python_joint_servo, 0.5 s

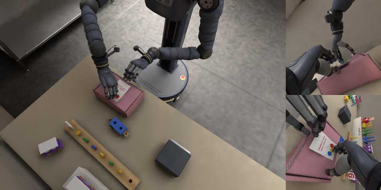R joints 68 15 -74 75 65 -58 -29, 617 38 91, 30 -13 -94, 18 98 -8, 69, tips 15 4 124, 20 87 126, 4 89 125, -12 90 122, -27 91 108. L joints -3 15 -43 111 -87 -46 88, 504 69 100, 89 2 -45, -45 -1 -89, 15, tips 15 -31 125, 21 -61 125, 4 -62 125, -12 -62 121, -28 -64 109. Torso joints 652. Base. Camera 863 446 898, -37 -27 -89, -61 79 1
right.servo_j([1.179, 0.254, -1.285, 1.313, 1.132, -1.004, -0.513])
right.gripper.move(0.069)
right.move_thumb(0.015, 0.004, 0.124)
right.move_index(0.020, 0.087, 0.126)
right.move_middle(0.004, 0.089, 0.125)
right.move_ring(-0.012, 0.090, 0.122)
right.move_little(-0.027, 0.091, 0.108)
left.servo_j([-0.059, 0.265, -0.747, 1.937, -1.526, -0.810, 1.544])
left.gripper.move(0.015)
left.move_thumb(0.015, -0.031, 0.125)
left.move_index(0.021, -0.061, 0.125)
left.move_middle(0.004, -0.062, 0.125)
left.move_ring(-0.012, -0.062, 0.121)
left.move_little(-0.028, -0.064, 0.109)
torso.move(0.652)
base.move(0.000, 0.000, 0.000)

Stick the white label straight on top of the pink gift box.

right.servo_j([1.178, 0.233, -1.303, 1.277, 1.126, -1.017, -0.520])
right.gripper.move(0.074)
right.move_index(0.025, 0.098, 0.124)
right.move_little(-0.027, 0.091, 0.109)
left.servo_j([-0.055, 0.265, -0.744, 1.932, -1.521, -0.807, 1.546])
left.gripper.move(0.016)
left.move_little(-0.027, -0.064, 0.109)
